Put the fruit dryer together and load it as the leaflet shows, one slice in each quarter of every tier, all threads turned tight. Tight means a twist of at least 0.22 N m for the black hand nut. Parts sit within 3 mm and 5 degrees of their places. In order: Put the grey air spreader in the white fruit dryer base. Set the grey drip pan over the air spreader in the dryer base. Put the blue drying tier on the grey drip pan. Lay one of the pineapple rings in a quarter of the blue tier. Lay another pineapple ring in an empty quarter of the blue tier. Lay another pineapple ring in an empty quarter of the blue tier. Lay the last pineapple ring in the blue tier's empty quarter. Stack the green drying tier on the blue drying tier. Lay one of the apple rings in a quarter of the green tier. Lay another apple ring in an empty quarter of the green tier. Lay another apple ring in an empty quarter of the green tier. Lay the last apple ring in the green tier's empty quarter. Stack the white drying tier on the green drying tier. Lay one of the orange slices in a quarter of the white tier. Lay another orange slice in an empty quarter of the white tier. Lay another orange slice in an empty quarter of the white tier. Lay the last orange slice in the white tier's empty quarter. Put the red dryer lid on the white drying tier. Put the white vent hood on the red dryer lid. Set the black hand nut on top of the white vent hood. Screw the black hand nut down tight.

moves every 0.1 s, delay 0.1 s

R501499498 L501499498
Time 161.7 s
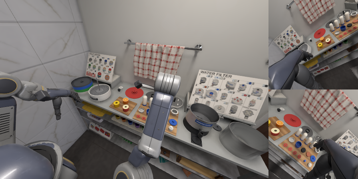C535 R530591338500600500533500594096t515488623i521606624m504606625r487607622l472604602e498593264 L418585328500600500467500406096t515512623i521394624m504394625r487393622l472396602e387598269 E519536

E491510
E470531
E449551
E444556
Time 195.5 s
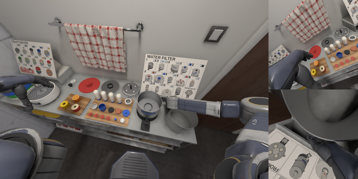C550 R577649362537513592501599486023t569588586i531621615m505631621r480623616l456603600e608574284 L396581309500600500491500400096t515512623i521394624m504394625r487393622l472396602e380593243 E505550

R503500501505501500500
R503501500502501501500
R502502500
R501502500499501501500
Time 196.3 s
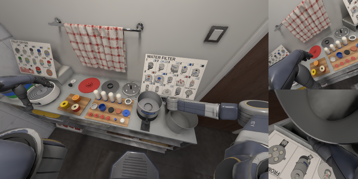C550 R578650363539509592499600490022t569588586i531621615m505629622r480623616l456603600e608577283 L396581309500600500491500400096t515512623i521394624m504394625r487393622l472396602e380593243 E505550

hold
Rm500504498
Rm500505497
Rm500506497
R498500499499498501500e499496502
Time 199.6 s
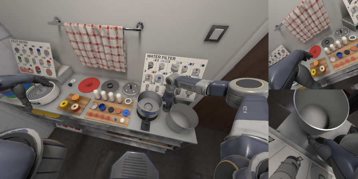C550 R570657358523580556487559421024t569588586i531621615m506633620r480623616l456603600e596564297 L396580309500600500491500400096t515512623i521394624m504394625r487393622l472396602e380592244 E505550

Rm500498501
R501498500
R501491500m500498501
R502482501m499498501
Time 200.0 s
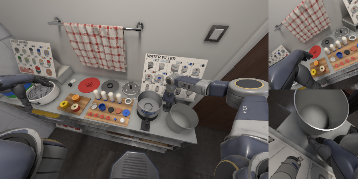C550 R570656358523580556487559420023t569588586i531621615m506631620r480623616l456603600e596564297 L396580309500600500491500400096t515512623i521394624m504394625r487393622l472396602e379593244 E505550

R503471503
R505462505500501501500e503479497
R506459504498506503500e502478498
R506461503496511505500
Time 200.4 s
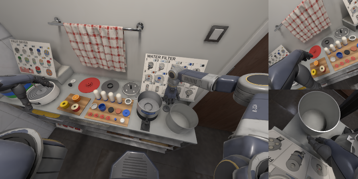C550 R572641360523581554483558420023t569588586i531621615m505630621r480623616l456603600e598555296 L396580309500600500491500400096t515512623i521394624m504394625r487393622l472396602e380593243 E505550

R506468501495513507500
R506474499495515508500
R504482497494515508500
R503488495494515508500
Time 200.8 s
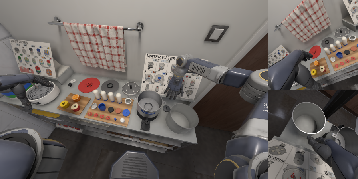C550 R574629360524587544463550422023t569588586i531621615m505630621r480623616l456603600e599553294 L396580309500600500491500400096t515512623i521394624m504394625r487393622l472396602e379592244 E505550

R502495493494515507500
R502500492494515507500e502504498
R502503491495515508500
R502503491495515508500
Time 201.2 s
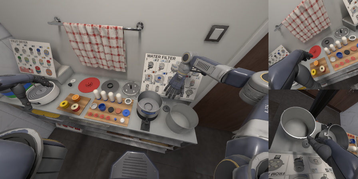C550 R575628357522593530440537429023t569588586i531621615m505630621r480623616l456603600e600554293 L396580309500600500491500400096t515512623i521394624m504394625r487393622l472396602e379592244 E505550

R502503490494515508500
R502503490494515508500
R501503491494515508500
R501503491494515508500e506506493
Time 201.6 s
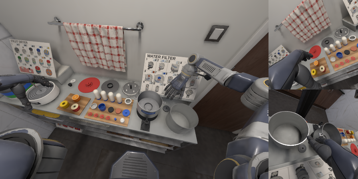C550 R575630352516597517421522443023t569588586i531621615m505630621r480623616l456603600e603558291 L396579309500600500491500400096t515512623i521394624m504394625r487393622l472396602e379592244 E505550

R502502491495515508500e508506491
R502503490495515507500
R502503490494514507500
R502502492495513507500
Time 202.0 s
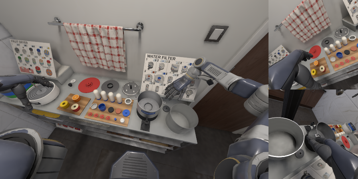C550 R575631348507600506408508461023t569588586i531621615m505630621r480623616l456603600e607562287 L396580309500600500491500400096t515512623i521394624m504394625r487393622l472396602e380593243 E505550

R501502494496511506500
R500501495497507504500
R500501496499503502500
hold
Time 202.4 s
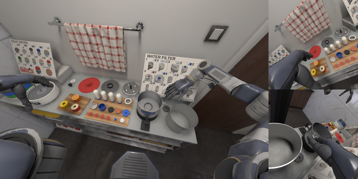C550 R575632346499600500403499474023t569588586i531621615m505630621r480623616l456603600e610566283 L396580309500600500491500400096t515512623i521394624m504394625r487393622l472396602e379593244 E505550

hold
R500499499500500500500
hold
Rt505490506i498498501m500492503r500498501
Rt504465522i492494505m499459506r503475507l502492503
Rt484434536i490489507m499428487r507436496l510465504
R501500499t451420531i490489506m501429457r509424465l519443485
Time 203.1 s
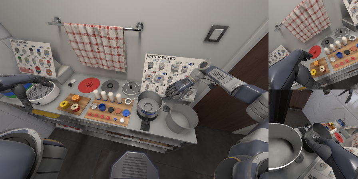C550 R575632346499600500403499474026t573576594i528620616m505616626r481616618l457602601e610566283 L396580309500600500491500400096t515512623i521394624m504394625r487393622l472396602e379593243 E505550

Rt446434515i493490504m502457454r507447446l519447462
Ri495494502m502486470r503481456l507470460
Rt486484497
Rt494493498m500499494r500501494l504500492
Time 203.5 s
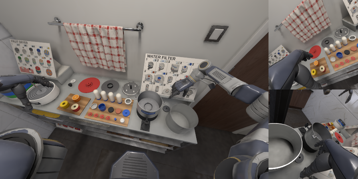C550 R575632346499600500403499474066t522494625i517607623m506544581r490540572l475538571e610566283 L396580309500600500491500400096t515512623i521394624m504394625r487393622l472396602e379593243 E505550

Rt496497499m500500495l502501496
Rl501500498
Rl501500498
Rl500500499
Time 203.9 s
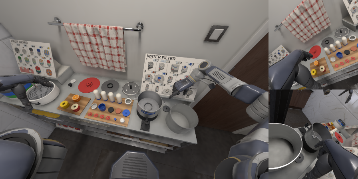C550 R575632346499600500403499474072t515488623i516606623m506543574r490540566l479539560e610566283 L396580309500600500491500400096t515512623i521394624m504394625r487393622l472396602e379593244 E505550

hold
Rl500501499
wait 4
R495510499t500506501i499488502
R491520499501499500500t500512501e495508506
R488528499501498500500t500512501i500490501
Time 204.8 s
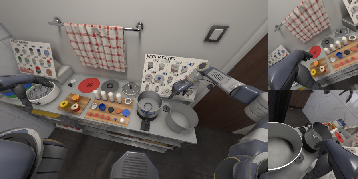C550 R573636346499600500403499474065t515491624i515599625m506543574r490541566l479539560e610567283 L396580309500600500491500400096t515512623i521394624m504394625r487393622l472396602e379593244 E505550

R487530499501498500500t500506500i500493500
R488529497501498500500t500505500
R491526495t500505501i500495501
R492525494t500510501i500491501m500500498r500500498l500500498e495512502
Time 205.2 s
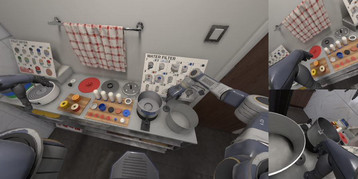C550 R568648345499600501404499471050t515502624i515590625m506543574r490541566l479539560e607574285 L396580309500600500491500400096t515512623i521394624m504394625r487393622l472396602e379592243 E505550

R493524493t500502500i500500501m500501500r500499500l501500500e496511500
R495523494i500503499m500500501r500500501l500500501e496511499
R497522494i500505499m500500501l500500501e496512499
R499520495e495512500
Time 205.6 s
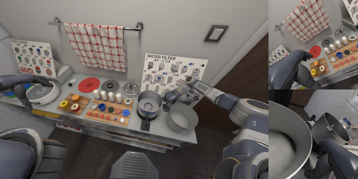C550 R566659343499600501404499471046t515505625i515588626m506544574r490540566l479539560e605579285 L396580309500600500491500400096t515512623i521394624m504394625r487393622l472396602e379593244 E505550

R500517496e495510500
R500510497e497505501
hold
hold
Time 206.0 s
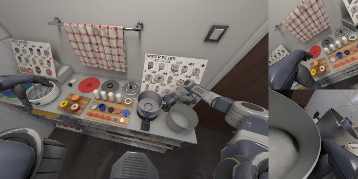C550 R565665342499600501404499471047t515505624i515589625m506544574r490540566l479539560e603583285 L396580309500600500491500400096t515512623i521394624m504394625r487393622l472396602e379592244 E505550

hold
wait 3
R499499499
hold
hold
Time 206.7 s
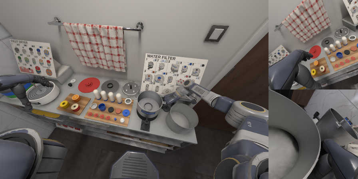C550 R565665342499600501404499471047t515505624i515589625m506544574r490540566l479539560e604583285 L396580309500600500491500400096t515512623i521394624m504394625r487393622l472396602e379592244 E505550

hold
R501506498501500501500
R502512498
R501512498
R500510499
